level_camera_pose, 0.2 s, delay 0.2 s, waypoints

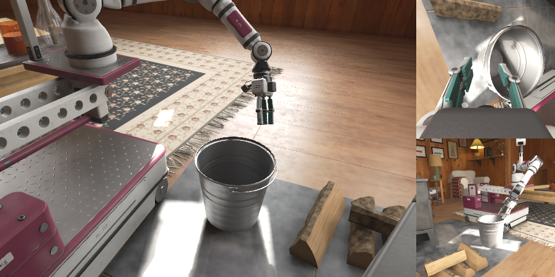R 205 551 951, 5 85 -52, -59 -40 -70, 52. Camera 886, 0 55 83, 100 0 0
R551638488505585448441460430052

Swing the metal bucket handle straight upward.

R549647492487575436446440441052
